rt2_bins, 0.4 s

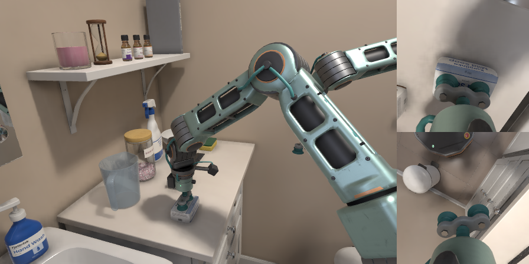R 457 43 168, 0 0 -100, 0 100 0, 40. L 561 397 28, 2 0 -100, -72 69 -2, 40. Camera -42 615 501, 85 -38 -35, -42 -90 -4

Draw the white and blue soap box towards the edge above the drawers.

0 128 128 128 128 128 128 0 128 128 127 128 128 128 255
